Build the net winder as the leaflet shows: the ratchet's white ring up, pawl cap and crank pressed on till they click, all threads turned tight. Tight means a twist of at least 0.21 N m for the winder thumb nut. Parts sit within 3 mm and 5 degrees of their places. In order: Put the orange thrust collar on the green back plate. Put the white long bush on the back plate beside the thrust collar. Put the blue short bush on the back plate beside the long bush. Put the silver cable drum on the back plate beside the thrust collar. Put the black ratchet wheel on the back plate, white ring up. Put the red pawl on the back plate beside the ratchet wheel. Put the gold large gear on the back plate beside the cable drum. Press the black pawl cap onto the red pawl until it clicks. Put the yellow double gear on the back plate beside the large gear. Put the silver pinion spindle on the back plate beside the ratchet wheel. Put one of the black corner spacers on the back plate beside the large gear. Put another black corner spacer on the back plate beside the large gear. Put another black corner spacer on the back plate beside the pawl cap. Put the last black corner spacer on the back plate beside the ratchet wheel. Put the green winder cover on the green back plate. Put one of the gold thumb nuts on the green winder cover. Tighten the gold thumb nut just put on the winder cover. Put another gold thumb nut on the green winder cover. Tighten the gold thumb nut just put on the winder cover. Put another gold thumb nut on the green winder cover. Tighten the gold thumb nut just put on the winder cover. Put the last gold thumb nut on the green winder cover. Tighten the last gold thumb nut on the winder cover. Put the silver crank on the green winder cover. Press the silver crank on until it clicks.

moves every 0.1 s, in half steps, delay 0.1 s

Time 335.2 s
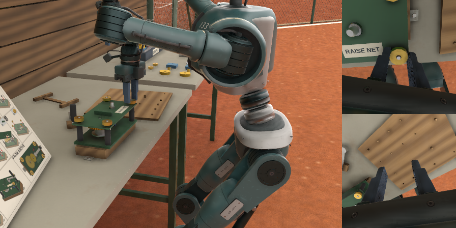C521 R445577647500600500559500580042e512521680 L469613578500600501556499583029e465537505

hold
hold
L501490499499500501500
L501472499
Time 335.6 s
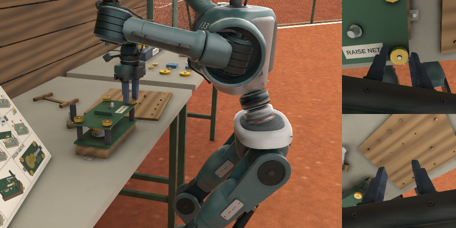C521 R445577647500600500559500580042e512521680 L469613578500600501558499582036e465537505

R497502494500502500495 L500446500500498500540
R489504485500504500500 L500422497500494500540
R475502468500508500500 L500402494500492500540e518446487
R458498448500512500500 L500396492500492500500e521444486
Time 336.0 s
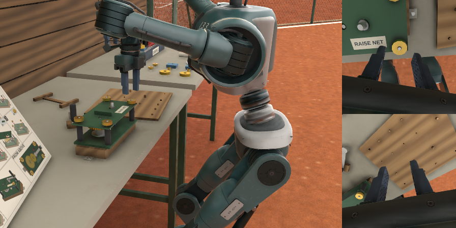C521 R444577646500600500561500580037e511521679 L469602578500600500556500583049e467532503

R446496431501518501500 L498392487500494500500e522450485
R440500420501520501500 L496394480499494499500e523456481
R437500418500520500500 L493398472499492499500e524458474
R436500416499520501500 L490400461500492500500e526462466
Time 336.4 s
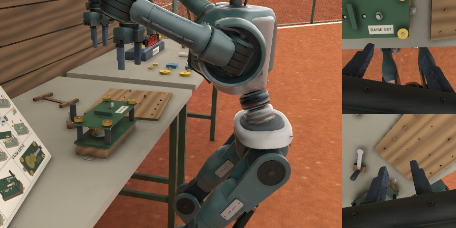C521 R433577633500600500569499572037e499519668 L468580575500600500551500586080e471521499

R439510422499520501500 L486416444500492500500e525472452
R443528426501520501500 L481434426500492500500e526486437
R449552434500520500500 L477460410500492500500e524500424
R460574449500520500500 L473484399500492500500e525512417
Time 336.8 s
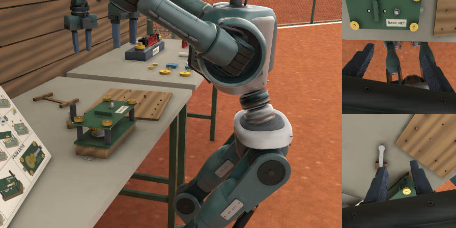C521 R420579616500600500579500561037e486521651 L465561564500600500546500589080e477515489

R470590464500520503500 L472496395499492499500e528520414
R479596475500520503500 L472500395499492499500e531524420
R485598484499520501500 L473500396500492500500e532528424
R490602488500520500500 L473502396500492500500e535528429
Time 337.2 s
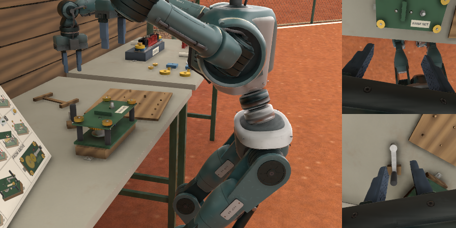C521 R413597607500600500588500548037e479530641 L459559542500600500540500592080e482519471

R494598492501520501500 L472502395499492499500e537526436
R497592494501518501500e487554493 L472500395499492499500
R499576499499514501500e490552502 L473502396499492501500
R500556500499510501500 L476508405499492501500
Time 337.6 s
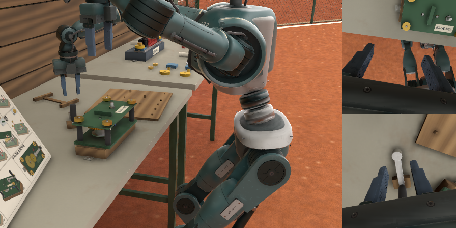C521 R411618605500600501594500535037e475541638 L452559519500600500535499594080e490525457

R499530501500506500500 L480512424500494500500
R500512500 L487518450500496500500
R500502500500502500500 L492518473
L497508492
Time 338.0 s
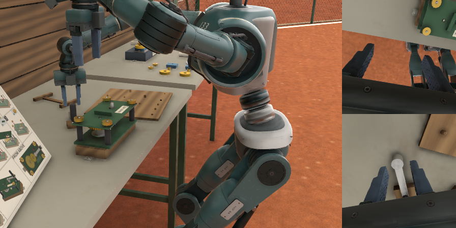C521 R411626605500600500595500530037e474547638 L448562503500600501531499595080e495530449

hold
L500500500500498500500
hold
hold
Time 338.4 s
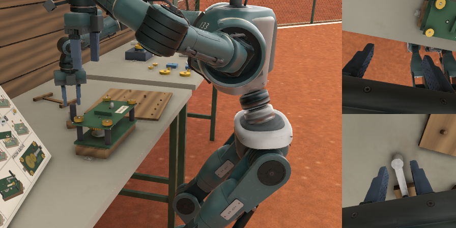C521 R411626605500600500595500530037e474546638 L447563501500600500530500595080e496531448

R498512496
R497524492500498500500
R497528492
R497528494
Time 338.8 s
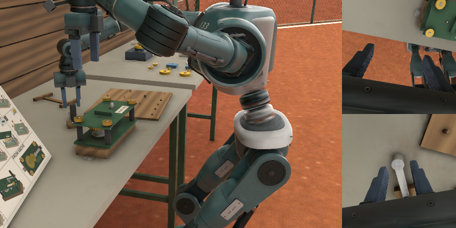C521 R411628604500600500595500530037e474548637 L447563501500600500530500596080e496531448

R499530499
R500536500
R500532500
R500526500
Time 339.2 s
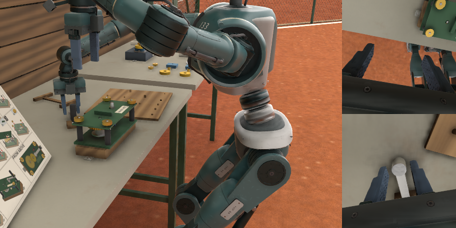C521 R410635604500600500595500530037e473553635 L447563501500600500530500595080e496531448

R500514500
R500506500
hold
R500500500500500500477
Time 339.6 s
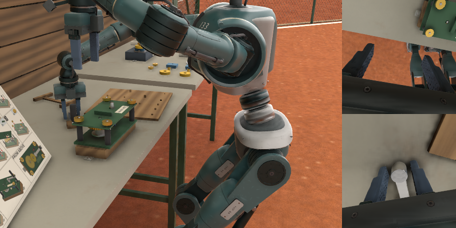C521 R410639604500600500595500531037e473555634 L447563501500600500530500595080e496531448

hold
hold
hold
hold
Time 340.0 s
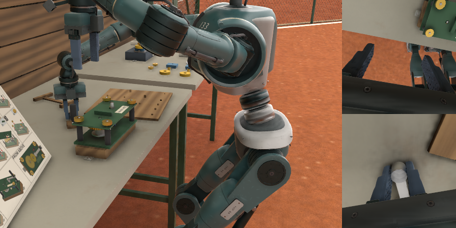C521 R410639604500600500595500531023e473555634 L447563501500600500530500595080e496531448

hold
R500482500
R500462500500494500500
R499438499500472500500
R503426497499446499500
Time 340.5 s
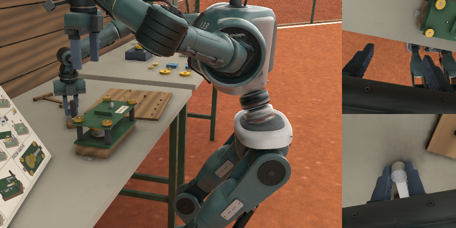C521 R410633604500600500594500534023e473553635 L447563501500600500530500595080e496531448

R506416497499432499500
R508412494499426499500
R514412488499424499500
R518416484499424499500
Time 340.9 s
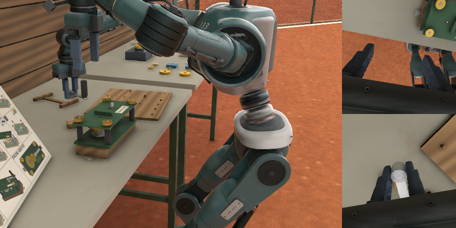C521 R412616603500600500566500575023e475544639 L447563501500600500530500595080e496531448

R527422476500424500500
R536430470500426500500
R548444460500424500500
R558462452500424497500
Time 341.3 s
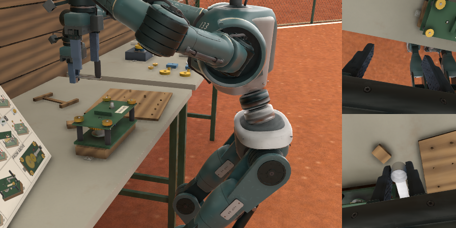C521 R418600597499600500516500599023e477535642 L447563501500600500530500595080e496531448

R564480445500424497500e507478501
R566492444500426497500e506482497
R567498442499426499500
R567500442499424499500 L500500500
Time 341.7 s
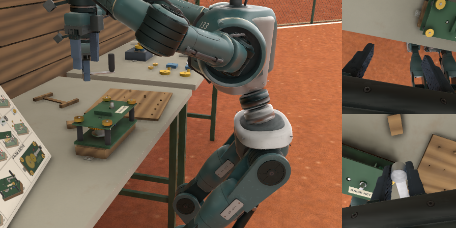C521 R431596585500600500461500592023e479530643 L447563501500600500530500595080e496531448

R567500442500424500500
R567502445501426499500
R564506445500428497500
R556510454499436499500
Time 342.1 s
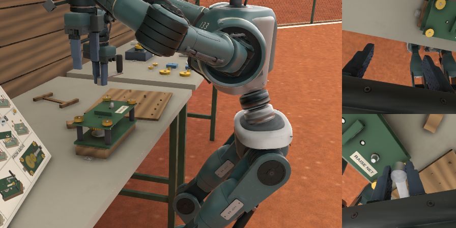C521 R446596573500600500418500558023e479529640 L447563501500600500530500595080e496531448

R542516466499450499500
R526518478500466500500
R511512491501482499500
hold
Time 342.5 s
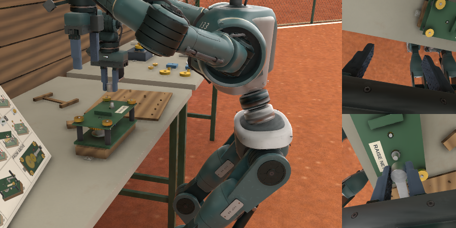C521 R453600566500600500404500527023e477531637 L447563501500600500530500595080e496531448

R500500500
hold
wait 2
R501510499
R503524494
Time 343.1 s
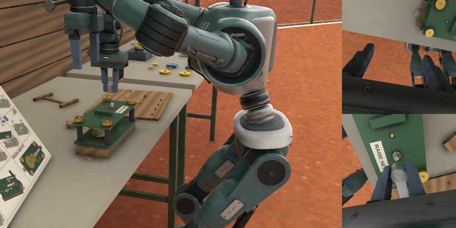C521 R453600566500600500404500527023e477532636 L447563501500600500530500595080e496531448

R504532493
R501532496500502500500
R501524499
R500518500
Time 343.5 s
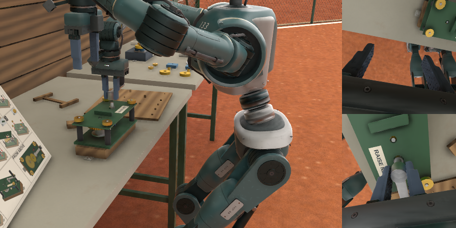C521 R454607565501600500404501528023e476534635 L447563501500600500530500595080e496531448

R500514500e500498497
R500510500
R500504500
hold
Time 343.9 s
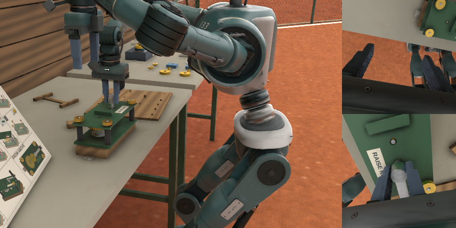C521 R454609565501600500404501528023e476535635 L447563501500600500530500595080e496531448

hold
hold
R500506500
R500512500
R500516500
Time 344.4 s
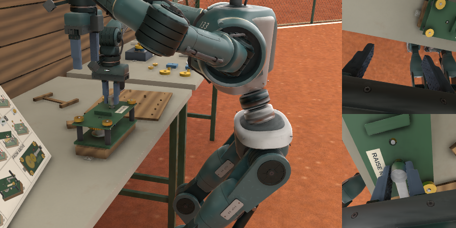C521 R454610565501600500404501528023e475535635 L447563501500600500530500595080e496531448

R500516500
R500516500
R500516500
R500522500
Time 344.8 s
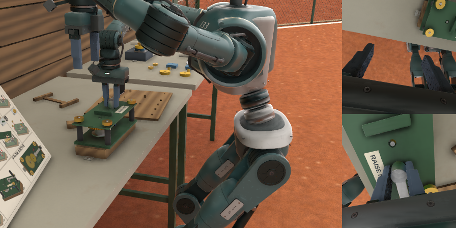C521 R454612565500600500404500528023e475537634 L447563502500600500530500595080e496531448

R500528500
R500528500
hold
hold
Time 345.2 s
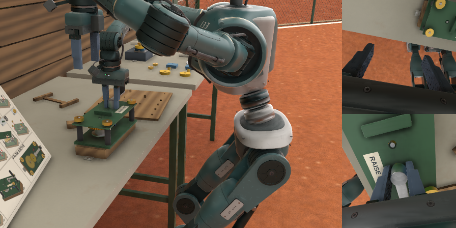C521 R454614565500600500404500528024e475538634 L447563502500600500530500595080e496531448

hold
R501514501
R501508501
R501502501
R500496500
R500492500
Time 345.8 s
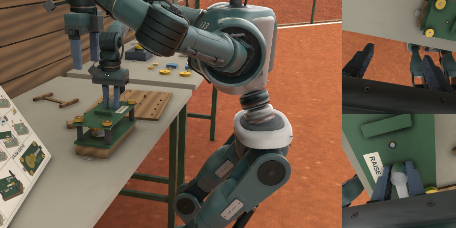C521 R454614565500600500404500528023e475538634 L447563501500600500530500596080e496531448

R500490500
R500492500
hold
hold
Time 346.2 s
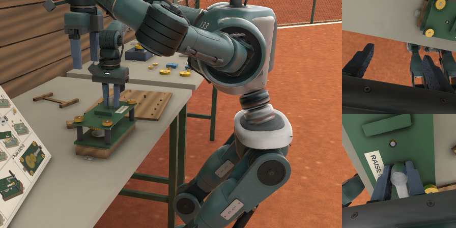C521 R454612565500600500404501528023e475537634 L447563501500600500530500595080e496531448

hold
R500494500
R500486500
R499482501
R499484501
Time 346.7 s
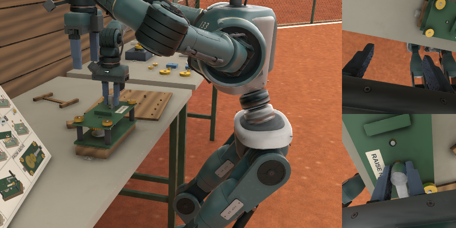C521 R454610565500600500404501528023e475536634 L447563501500600500530500595080e496531448

R500490500
hold
hold
hold
R500506500
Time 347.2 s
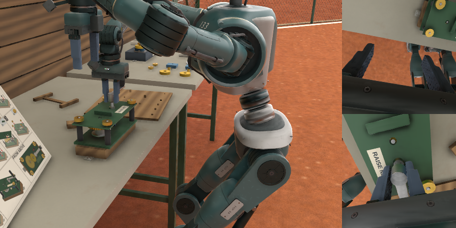C521 R454609565501600500404501528023e475535635 L447563501500600500530500595080e496531448

R500510500
R500514500
R501514499
R501518499
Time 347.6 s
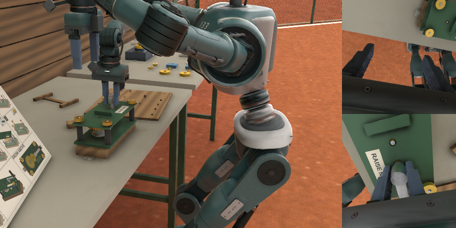C521 R454611565501600500404501528023e475536635 L447563501500600500530500595080e496531448

R501518499
R500512500
hold
hold
